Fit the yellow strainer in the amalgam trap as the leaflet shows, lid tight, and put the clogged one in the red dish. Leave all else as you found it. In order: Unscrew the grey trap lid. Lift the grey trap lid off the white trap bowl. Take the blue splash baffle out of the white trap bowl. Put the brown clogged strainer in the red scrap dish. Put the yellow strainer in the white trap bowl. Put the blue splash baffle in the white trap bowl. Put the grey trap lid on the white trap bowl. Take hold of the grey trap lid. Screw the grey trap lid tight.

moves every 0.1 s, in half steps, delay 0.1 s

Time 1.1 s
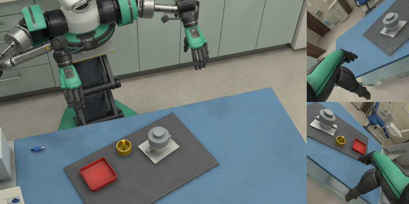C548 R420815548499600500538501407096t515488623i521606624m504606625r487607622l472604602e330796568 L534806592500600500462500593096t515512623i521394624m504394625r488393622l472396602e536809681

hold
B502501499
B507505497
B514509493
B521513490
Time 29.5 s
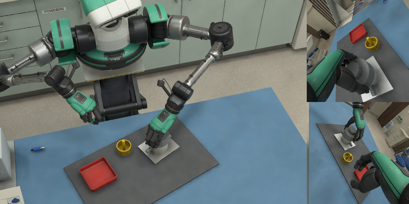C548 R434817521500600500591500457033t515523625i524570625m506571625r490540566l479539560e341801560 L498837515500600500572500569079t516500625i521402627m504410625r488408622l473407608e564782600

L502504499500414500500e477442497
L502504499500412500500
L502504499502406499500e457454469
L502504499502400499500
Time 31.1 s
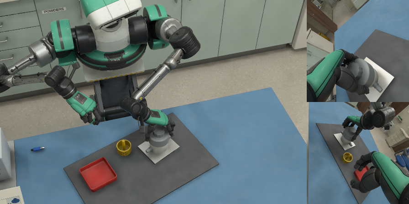C548 R435817520500600500591500458033t515523625i524570625m506571625r490540566l479539560e341801560 L499836514500600500405500469079t515501625i522403627m504411625r488408622l473407608e524768573

hold
hold
hold
L500476500
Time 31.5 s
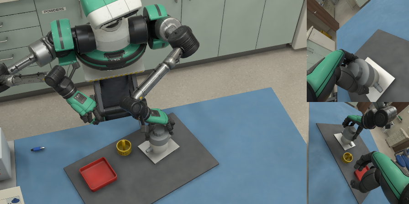C548 R434817521500600500591500457033t515523625i524570625m506571625r490540566l479539560e341801560 L499835515500600500406500467079t515501625i522403627m504410625r488408622l473407608e523767573

L501452502500504500500
L514442507500516500500
R505500502 L529448511500532500500e530456537
R526502499 L554464517498554501500e556446560
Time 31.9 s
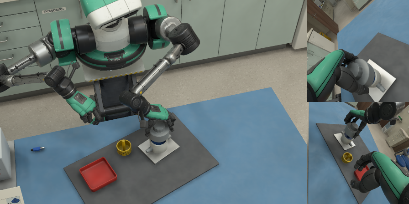C548 R434817520500600500591500457033t515523625i524570625m506571625r490540566l479539560e341801560 L500827515500600500404500472079t515501625i522403627m504410625r488408622l473407608e525764575

R551504497500502500500 L573484524500574500500
R579506495 L583494528500584500500
R598506493500504500500 L586494529500586500500
R606508491500504500500 L584494530498588501500
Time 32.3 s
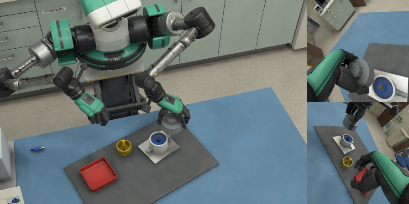C548 R444818520500600500590500457033t515523625i524570625m506571625r490540566l479539560e348802553 L514822519500600500402500522079t515501625i522403627m504410625r488408622l473407608e542757590

R606508491500504500500 L581494529497588499500
R607508493e592494456 L581494529499588498500e600588619
R607508493499504498500e591490463 L583494528499588498500t501481501i498506501m501507500e582602617
R608510491499506498500 L588496528500586500500e557592615
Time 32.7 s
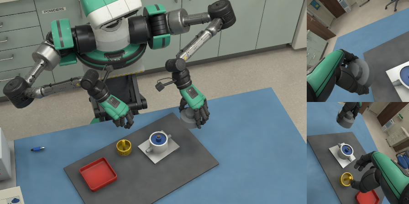C548 R467820518499600501589501455033t515523625i524570625m506571625r490540566l479539560e368803541 L532821525500600500437500577079t515501625i522403627m504410625r488408622l473407608e566768615

R608510491 L585494527500586500500
R604508492497504499500 L575494525497580499500
R595512492 L565494523497568499500
R566526494499502498500 L552496518500552500500
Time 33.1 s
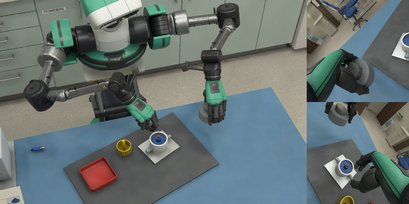C548 R490822516499600501588501452033t515523625i524570625m506571625r490540566l479539560e389801536 L550820531500600500494500600079t515501625i521403627m504411626r488408622l473407608e575785635

R533536496499502498500 L534496511500538500500
R510524498 L516498506500520500500
R502506499
R498500501
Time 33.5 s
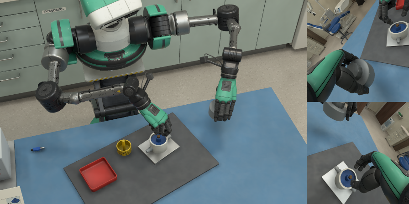C548 R500827515499600500587501451033t515523625i524570625m506571625r490540566l479539560e397803536 L558820533499600500523500597079t515501625i521403627m504411626r488408622l473407608e575789639

hold
R500502500t500502500i500499500m500498500 L500498500
R497516499t500505499m500499500
R496532500t500502500i500499500m500499500
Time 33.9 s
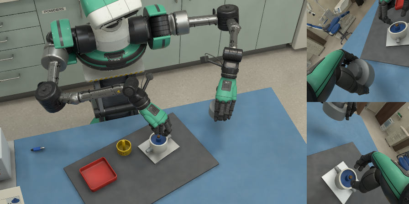C548 R500828515500600500587500451032t515523625i524570625m506570625r490540566l479539560e397803536 L558820534500600500523500597079t515501625i521403627m504411626r488408622l473407608e575789639

R497536499t500504499i500498500m500499500
R497534499t500499500i500499500
R500532500
R500528500e495506502
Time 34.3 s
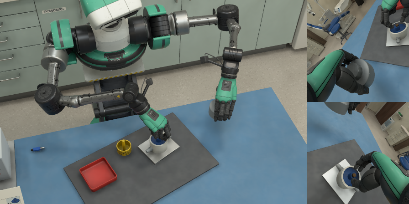C548 R499835515500600500587500451027t515527624i524568625m506569625r490540566l479539560e396807536 L558820533500600500523500597079t515501625i521403627m504411626r488408622l473407608e575789638

R498518501
hold
hold
hold
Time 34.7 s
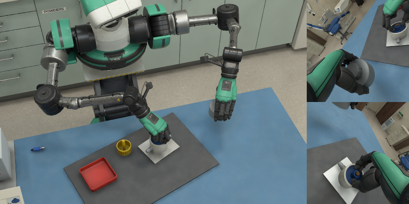C548 R499839515500600500587500451028t515525624i524568625m506569625r490540566l479539560e395808537 L558820533500600500523500597079t515501625i521403627m504411626r488408622l473407608e575788639

hold
R500498500
hold
R500496500
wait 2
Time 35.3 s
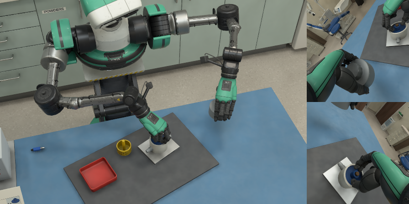C548 R499839515500600500587500451028t515525624i524568625m506569625r490540566l479539560e395807537 L558820533500600500523500597079t515501625i521403627m504411626r488408622l473407608e575788639

hold
Rt500504500i500496500m500496500
hold
Ri500496500m500496500
Rt500503500i500496500m500496500
Rt500503500i500496500m500496500 Li500506501m500507499
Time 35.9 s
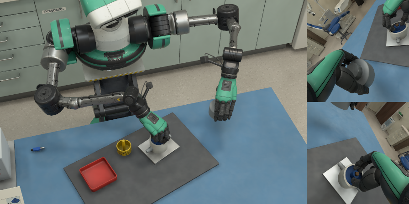C548 R499839515500600500587500451021t515529624i524564625m506565625r490540566l479539560e395807537 L558820533500600500523500597079t515501625i521403627m504411626r488408622l473407608e575788639

Rt500503500i500495500m500496500
Rt500498500i499500500m500496500
Ri500501500m500495500
Rt500507499i499496499m500499499l500500499
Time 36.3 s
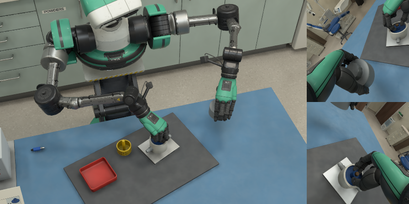C548 R499839515500600500587500451016t515530624i524561626m506560625r490540566l479539560e395807537 L558820533500600500523500597079t515501625i521403627m504411626r488408622l473407608e575788639

Rt501513497i499493498m500497498r500500497l500500497
R501488502t500509498i499495499m500498498l501500497
R501468502t501508498i499494498m500496498r500500497
R500452500t501510497i499493498m500495498r500500497l501501498
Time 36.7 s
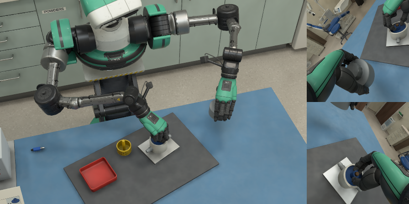C548 R499838515500600500587500451014t515531624i524561626m506560625r490540563l479539557e395807537 L558820533500600500523500597079t515501625i521403627m504411626r488408622l473407608e575788639

R498444501t501511497l500500498
R492448486r500500497l500500498
R479464459r500500497l500500498
R468484433l500501498
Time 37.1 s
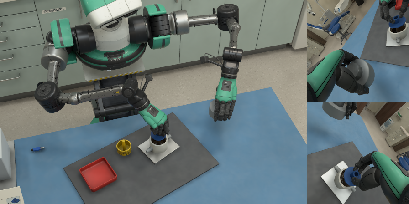C548 R499827514500600500587500451014t515531624i524560625m506559625r490540560l479540555e396802536 L558820534500600500523500597079t515501625i521403627m504411626r488408622l473407608e575788639

R461504419
R458518413t502512497i499493498r500501498l500501498
R457526414t502513496i499492498m500495498
R464542426t502515495i498491497m500494497e487512501
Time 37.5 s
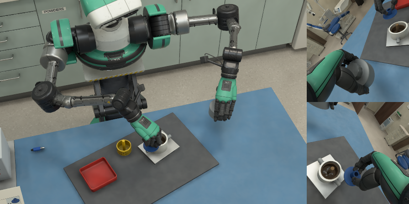C548 R491827498500600500587500451013t515531624i524560626m506559625r490540558l478541552e394803536 L558820533500600500523500597079t515501625i521403627m504411626r488408622l473407608e575788639

R474568448t502516495r499502499l500501499
R485580472
R495578489
R499562498
